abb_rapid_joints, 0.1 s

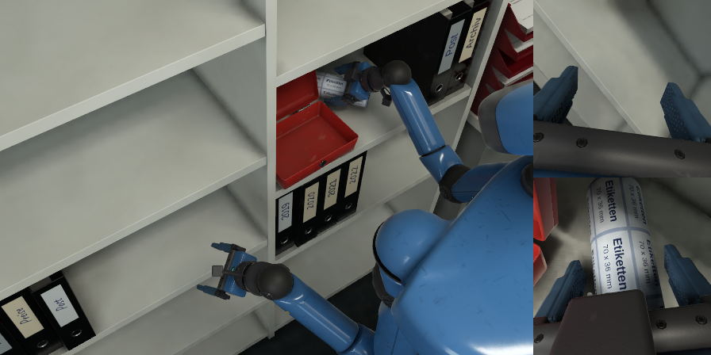R joints 0 32 94 16 -77 -43, 745 -155 940, 73 27 -63, 57 -74 35, 91. L joints 32 -11 136 9 -70 -163, 462 418 880, 76 31 -56, 57 -74 36, 94. Torso joints 552. Camera -241 708 2214, 51 -33 -79, -55 -84 -1
T_ROB_R: MoveAbsJ [0.0,31.7,93.8,16.0,-76.8,-43.1], vmax, fine, tool0;
T_ROB_R: g_MoveTo 91.0;
T_ROB_L: MoveAbsJ [32.1,-10.7,136.0,8.7,-70.2,-162.7], vmax, fine, tool0;
T_ROB_L: g_MoveTo 94.0;
Set_torso [551.5];

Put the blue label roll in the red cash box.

T_ROB_R: g_MoveTo 53.4;
